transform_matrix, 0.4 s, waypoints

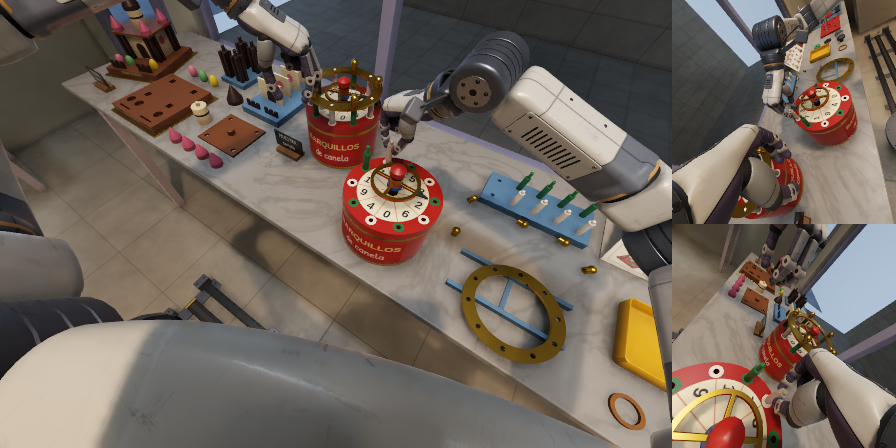R 561 20 186, 4 5 -100, 64 76 6, 2, tips 15 34 124, 16 58 125, 6 45 63, -11 42 56, -22 42 51. L 546 218 275, 0 1 -100, -26 96 1, 33, tips 15 -22 125, 24 -71 126, 6 -71 125, -10 -40 66, -21 -39 60. Camera 118 18 550, 53 14 -84, 26 -97 0
right matrix: -0.763 0.644 0.043 0.561 0.646 0.762 0.048 0.020 -0.002 0.065 -0.998 0.186; gripper: 0.002; thumb: 0.015 0.034 0.124; index: 0.016 0.058 0.125; middle: 0.006 0.045 0.063; ring: -0.011 0.042 0.056; little: -0.022 0.042 0.051
left matrix: -0.965 -0.263 0.000 0.546 -0.263 0.965 0.005 0.218 -0.001 0.005 -1.000 0.275; gripper: 0.033; thumb: 0.015 -0.022 0.125; index: 0.024 -0.071 0.126; middle: 0.006 -0.071 0.125; ring: -0.010 -0.040 0.066; little: -0.021 -0.039 0.060

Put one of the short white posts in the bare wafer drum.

right matrix: -0.763 0.645 0.044 0.561 0.646 0.762 0.049 0.020 -0.002 0.065 -0.998 0.177; gripper: 0.000; thumb: 0.017 0.045 0.121; index: 0.018 0.047 0.121; ring: -0.011 0.043 0.056
left thumb: 0.015 -0.023 0.125; middle: 0.006 -0.071 0.126; little: -0.021 -0.039 0.059
